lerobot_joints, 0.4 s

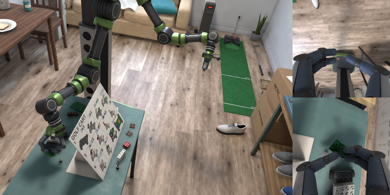R joints 92 26 74 32 -91 51, 113 -855 84, -3 -54 -84, -86 -42 30, 11, tips 0 -14 130, 12 13 131, -12 13 131. L joints 0 33 77 41 -104 105, 658 153 160, 0 0 -100, 5 -100 0, 20, tips 0 19 129, 12 -18 131, -12 -18 131. Torso joints 612. Base. Camera 747 -1443 1142, -22 73 -64, 92 37 10
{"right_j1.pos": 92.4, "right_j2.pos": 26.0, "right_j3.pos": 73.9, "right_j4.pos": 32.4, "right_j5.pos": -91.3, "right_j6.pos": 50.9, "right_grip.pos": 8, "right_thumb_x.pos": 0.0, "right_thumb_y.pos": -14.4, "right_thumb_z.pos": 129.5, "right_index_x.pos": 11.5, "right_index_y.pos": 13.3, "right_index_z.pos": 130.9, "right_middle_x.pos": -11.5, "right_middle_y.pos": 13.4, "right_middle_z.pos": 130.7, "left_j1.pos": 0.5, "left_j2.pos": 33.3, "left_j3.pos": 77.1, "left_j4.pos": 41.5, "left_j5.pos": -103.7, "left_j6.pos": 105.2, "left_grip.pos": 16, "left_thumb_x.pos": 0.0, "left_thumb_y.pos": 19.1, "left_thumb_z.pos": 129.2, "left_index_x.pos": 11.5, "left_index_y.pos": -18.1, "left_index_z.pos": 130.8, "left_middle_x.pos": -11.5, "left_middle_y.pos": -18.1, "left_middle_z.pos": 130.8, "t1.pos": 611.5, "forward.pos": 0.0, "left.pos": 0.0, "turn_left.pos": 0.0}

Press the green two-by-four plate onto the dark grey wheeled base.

{"right_j1.pos": 92.5, "right_j2.pos": 21.8, "right_j3.pos": 80.9, "right_j4.pos": 5.0, "right_j5.pos": -97.3, "right_j6.pos": 5.9, "right_grip.pos": 0, "right_thumb_x.pos": 0.0, "right_thumb_y.pos": -8.9, "right_thumb_z.pos": 126.0, "right_index_x.pos": 11.5, "right_index_y.pos": 9.4, "right_index_z.pos": 128.5, "right_middle_x.pos": -11.5, "right_middle_y.pos": 8.9, "right_middle_z.pos": 128.5, "left_j1.pos": 0.5, "left_j2.pos": 33.3, "left_j3.pos": 77.1, "left_j4.pos": 41.5, "left_j5.pos": -103.7, "left_j6.pos": 105.2, "left_grip.pos": 16, "left_thumb_x.pos": 0.0, "left_thumb_y.pos": 19.3, "left_thumb_z.pos": 129.3, "left_index_x.pos": 11.5, "left_index_y.pos": -18.4, "left_index_z.pos": 131.0, "left_middle_x.pos": -11.5, "left_middle_y.pos": -18.4, "left_middle_z.pos": 131.0, "t1.pos": 611.5, "forward.pos": 0.0, "left.pos": 0.0, "turn_left.pos": 0.0}
